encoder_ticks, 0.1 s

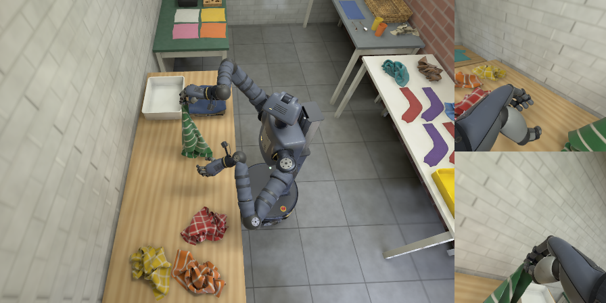R joints 138 23 -89 94 60 -104 84, 547 -111 520, 57 -18 -80, 71 -38 59, 0, tips 17 46 122, 21 56 126, 4 51 125, -13 48 121, -28 49 109. L joints 74 45 -50 138 43 -97 129, 502 109 274, 49 -63 -60, -79 -62 0, 47, tips 15 -16 124, 21 -78 125, 4 -78 126, -13 -78 121, -28 -80 109. Torso joints 587. Base. Camera 481 768 1423, -9 -52 -85, -98 18 -1
3619,2312,1035,3116,2734,868,3002,0,17,46,122,21,56,126,4,51,125,-13,48,121,-28,49,109,2888,2560,1481,3614,2532,939,3511,47,15,-16,124,21,-78,125,4,-78,126,-13,-78,121,-28,-80,109,587,0,0,2048

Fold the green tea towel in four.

3605,2291,1012,3108,2739,863,3066,0,18,67,111,20,39,119,5,44,121,-13,48,121,-28,49,109,2869,2570,1462,3613,2495,936,3520,47,15,-16,124,21,-78,125,4,-78,125,-13,-79,121,-28,-80,109,587,0,0,2048
